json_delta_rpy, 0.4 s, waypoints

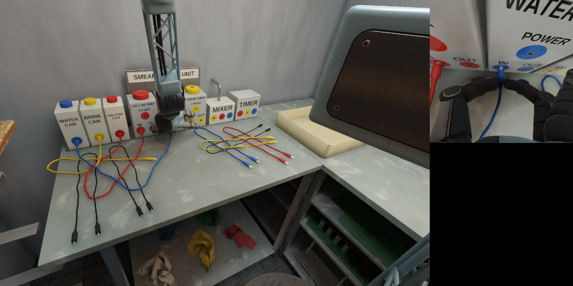R 837 -16 847, 58 -29 -77, -29 -95 13, 9, tips 0 -17 158, 30 126 155, 0 14 161, -30 126 155. Camera 118 391 1332, 59 -58 -56, -67 -74 7

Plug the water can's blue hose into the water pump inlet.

{"arm": {"position": {"x": -9.1, "y": 4.3, "z": -2.7}, "rotation": {"roll": -9.9, "pitch": -26.5, "yaw": 6.8}, "grip": 0.10, "thumb": {"thumb_x": 0.0, "thumb_y": -2.2, "thumb_z": 0.0}, "index": {"index_x": 0.0, "index_y": -1.5, "index_z": 1.5}, "middle": {"middle_x": 0.0, "middle_y": 3.3, "middle_z": -1.0}, "ring": {"ring_x": 0.0, "ring_y": -1.5, "ring_z": 1.5}}}
